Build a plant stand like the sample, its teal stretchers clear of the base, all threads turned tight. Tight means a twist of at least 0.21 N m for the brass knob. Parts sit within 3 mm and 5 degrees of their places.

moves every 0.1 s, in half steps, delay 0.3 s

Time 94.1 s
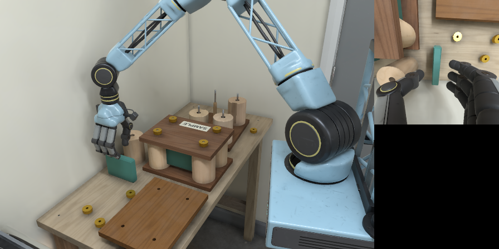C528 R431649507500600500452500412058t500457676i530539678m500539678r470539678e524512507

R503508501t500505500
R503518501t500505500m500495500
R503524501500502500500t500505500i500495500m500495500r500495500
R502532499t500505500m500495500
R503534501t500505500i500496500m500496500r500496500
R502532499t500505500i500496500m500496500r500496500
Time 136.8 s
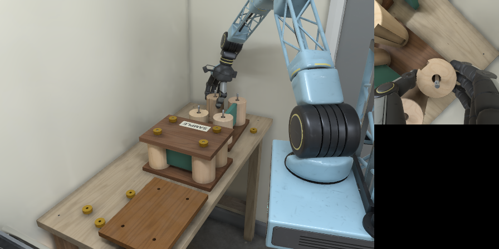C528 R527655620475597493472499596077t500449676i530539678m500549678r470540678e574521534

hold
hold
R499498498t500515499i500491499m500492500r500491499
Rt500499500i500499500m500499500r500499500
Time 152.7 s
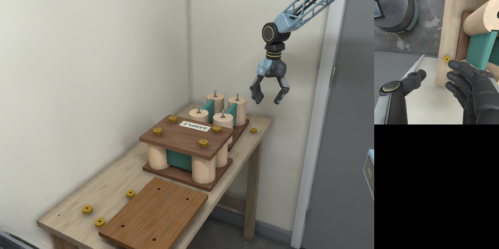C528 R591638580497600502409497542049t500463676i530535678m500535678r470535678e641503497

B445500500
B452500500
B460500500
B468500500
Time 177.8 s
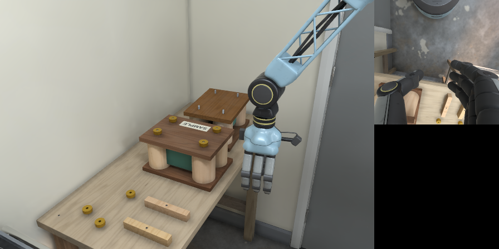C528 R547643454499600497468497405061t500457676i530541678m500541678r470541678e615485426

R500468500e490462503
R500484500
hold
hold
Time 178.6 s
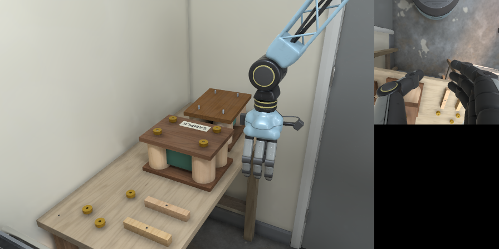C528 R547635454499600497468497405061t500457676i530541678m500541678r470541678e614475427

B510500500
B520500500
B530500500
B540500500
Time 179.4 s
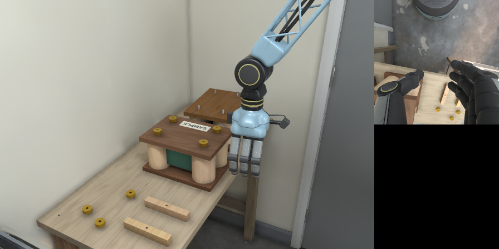C528 R531634458498600498468497405061t500457676i530541678m500541678r470541678e598475431

B571500500
B573500500
B574500500
B573500500
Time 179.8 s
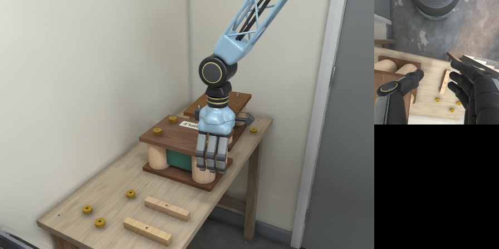C528 R509634463499600497468497405061t500457676i530541678m500541678r470541678e572475437

B571500501
B568500501
B563500501
B557500500
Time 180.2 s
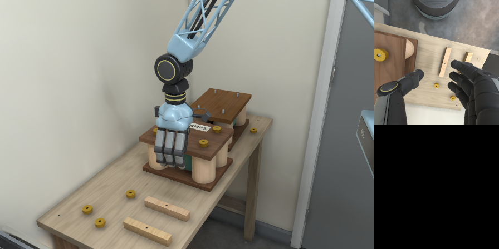C528 R479635470499600497468497405061t500457676i530541678m500541678r470541678e543475444

B550500500
B542500500
B533500500
B524500500
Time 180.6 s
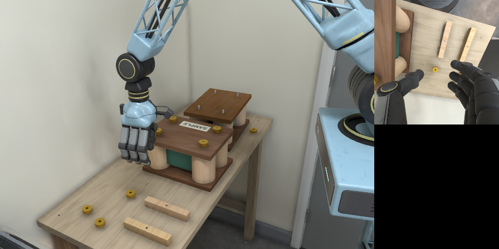C528 R453635476499600497468497405061t500457676i530541678m500541678r470541678e520475449

R503498501500500500500 B513500500
R502498499
hold
hold
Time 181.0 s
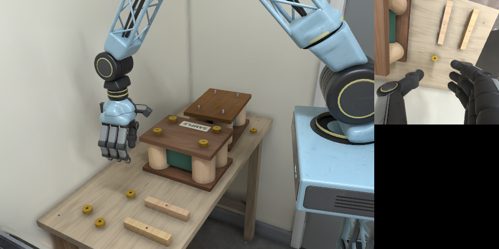C528 R442635479499600497469497405061t500457676i530541678m500541678r470541678e509475451

hold
R500512500
R501524502
R501550502
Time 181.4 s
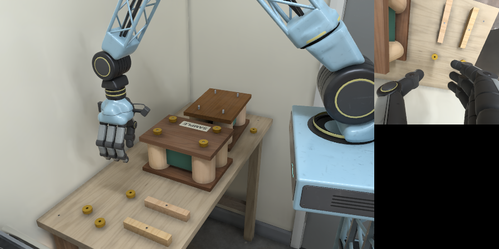C528 R442634479499600497469497405061t500457676i530541678m500541678r470541678e509475451

R499572503
R499592503
R500602504
R500600504
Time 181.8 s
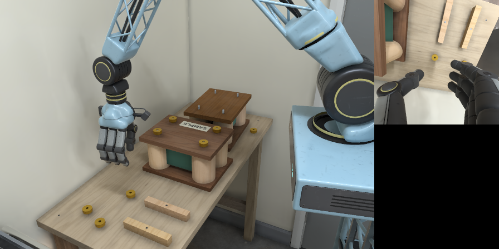C528 R443644479499600497468497405061t500457676i530541678m500541678r470541678e504481454

R502586503
R501560502e469542506
R501536502e479526500
R500516500e491512501
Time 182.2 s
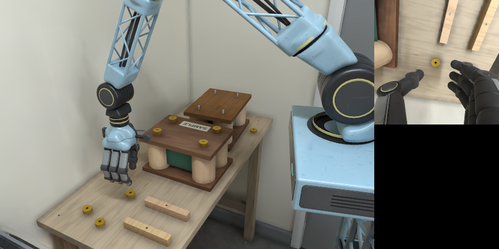C528 R442662480500600497468497405061t500457676i530541678m500541678r470541678e494493459

Re498504504
R500500500
hold
hold
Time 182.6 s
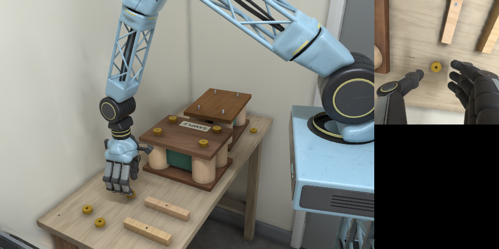C528 R442669480499600497468497405061t500457676i530541678m500541678r470541678e491497459

hold
R502502499t500504500i500497500m500496500r500496500
R503508501t500507500i500493500m500493500r500493500
R504516500t500510500i500490500m500490500r500490500
R503520501t500512500i500488500m500488500r500488500
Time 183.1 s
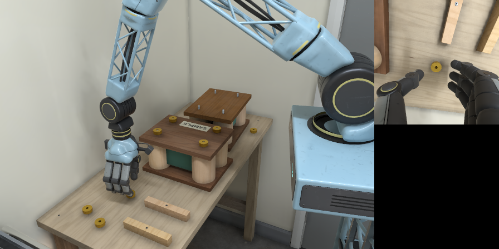C528 R442669480499600497468497405060t500457676i530541678m500541678r470541678e491497459

R503526501t500513500i500488500m500488500r500488500
R503528501t500513500i500488500m500488500r500488500
R503528501t500503499i500499499m500498499r500498499
R500522500t500512496i500494498m500493498r500493498
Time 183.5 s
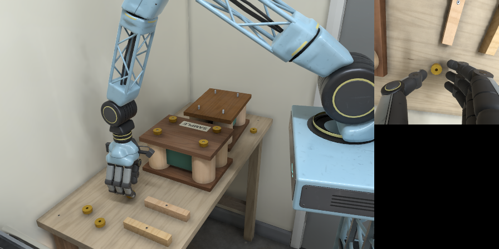C528 R443673480499600497468497405037t500469676i530529678m500529678r470528678e490500461

R500516500t500502500i500498500m500498500r500497500
R502510499t500499501m500501501
R502510499t500498501i500498501r500498501
Rt500505499i500499500m500496499r500498500
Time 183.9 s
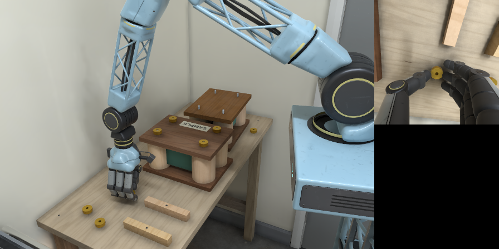C528 R443677480499600497468497405026t500476675i530522677m500525678r470520678e488503462

R500502500t500517494i500494498m500490497r500493497
Rt500526489i500489496m500485495r500489495
Rt500522490i500491496
Rt500514495i500495499m500483495r500496499
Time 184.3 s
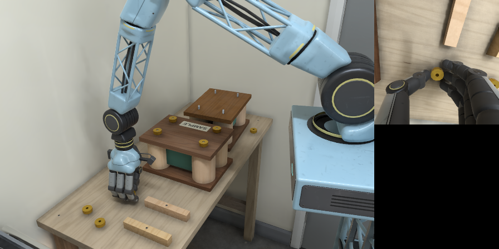C528 R443678480499600497468497405026t500476676i530520677m500526679r470518678e488504462

Rt500504499i500502501m500481495r500502502
Rt500500501i500505503m500483496r500505503
Rt500500501i500505502m500484496r500505502
Rm500486496
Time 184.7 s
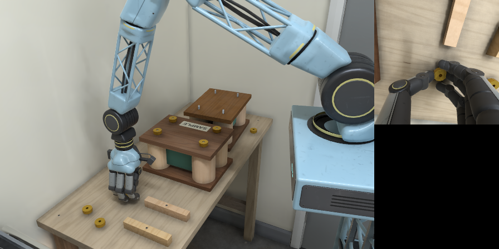C528 R443678480499600497468497405024t500483673i530512675m500530680r470510675e488504462

Rt500503499i500502501m500489497
Ri500502500m500491497r500502500
Rr500502501
Rm500492498
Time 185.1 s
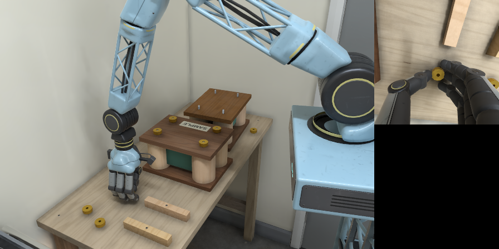C528 R443678480499600497468497405025t500477676i530517677m500526679r470515677e488504462

R500498500
R500492500
R500482500t500506498m500491497r500499499
R502462503
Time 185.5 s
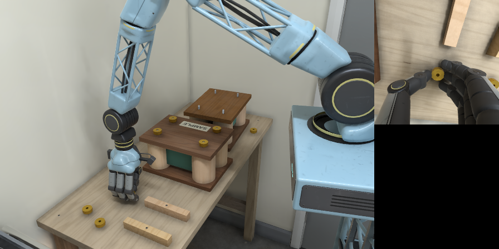C528 R443678480499600497468497405026t500477676i530518677m500526679r470517677e488504462

R508444509502498503500
R516428523505494509500i500499500
R525418534507492512500t500507497r500499500
R533412545512488516500t500509497i500498500m500490497r500498500
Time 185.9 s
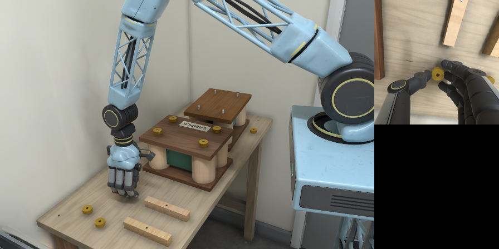C528 R444671481498600498469497405025t500477676i530518677m500526679r470516677e491498461

R538410554514484520500t500510497i500498500m500489497
R541408559515484521500t500511496i500497499m500487496r500497499
R542410561515484521500t500512496i500497499m500486496r500497499
R542412561517484520500
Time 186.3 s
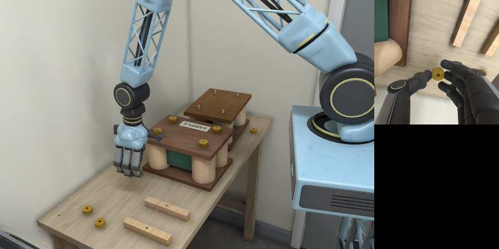C528 R449654490486599505477502403025t500478675i530517677m500526679r470515677e506482464

R541418559516484519500
R541436559514484515500t500510497m500486496
R540454560513484511500t500508497m500487496r500501500
R538470561512486509500t500507498i500501501m500488497r500501501
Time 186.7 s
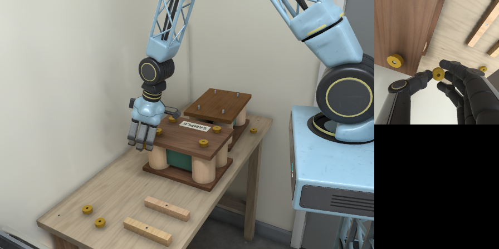C528 R458636502471595513488510401024t500479675i530514676m500527679r470512676e526468469

R542482564511484507500t500506498r500502501
R547492568509484504500i500502501
R547498572510482501500t500505498m500489497
R543498570508482498500t500504499r500501500
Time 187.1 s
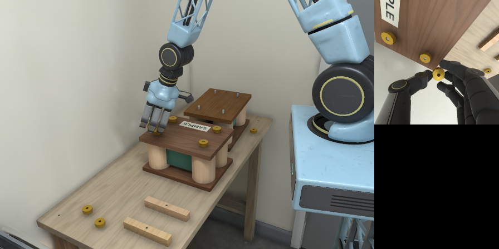C528 R466628515463591518498518402025t500479675i530515677m500527679r470513676e540463478

R542500568507484496500i500501500
R542498568505484493500t500504499m500488496r500501500
R540500565503484489500
R538498561500484488500i500501500e558516556
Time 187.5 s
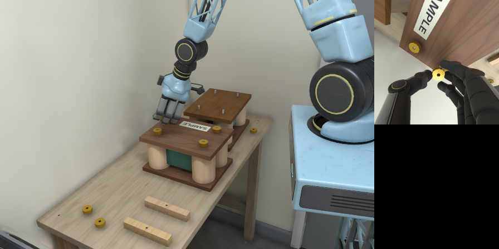C528 R475628530461590519510524403025t500478676i530516677m500527679r470514677e550464489

R539500563499484487500m500489497e561522561
R540498569497484483500t500506498
R541498571494482478500t500507498i500499500
R546498579490480471500t500507497m500489497
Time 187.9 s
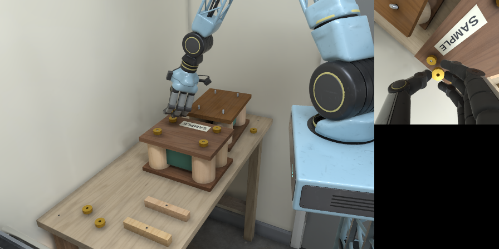C528 R483628543467593516523524406025t500477676i530517677m500526679r470515677e562467501

R552500593487476466500
R551504591485476467500
R546512579487478470500m500488497r500499500
R536518558490484478500t500508498
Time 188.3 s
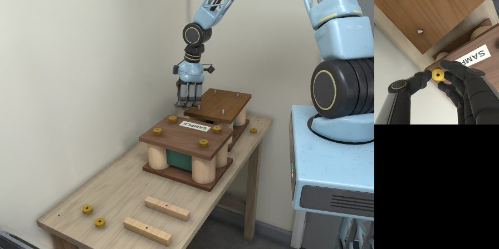C528 R493628559484599507540512409025t500478676i530516677m500526679r470515677e571475514

R527524538494490485500t500509497i500499499m500487496
R516522519
R508516507t500508498i500499500
R502508499
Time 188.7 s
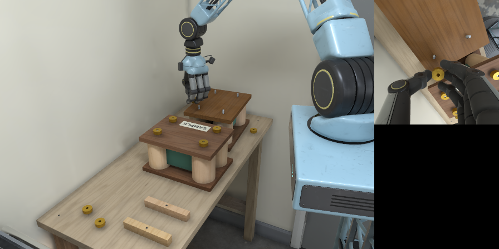C528 R502632573501600497552497415025t500478676i530516676m500526679r470514677e572485525

Rt500507498
Ri500501500m500489497
Rt500506498m500490497r500501500
Rt500505498i500502500
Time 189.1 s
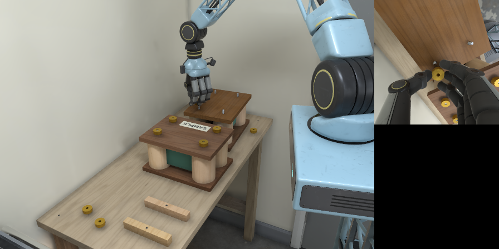C528 R502633573501600498552498415025t500478676i530515677m500526679r470514677e572487526

hold
R501500502m500489497
R505502509t500506498
R509504516t500508498i500499500m500488497r500499500
R514506520t500508497
R513508518
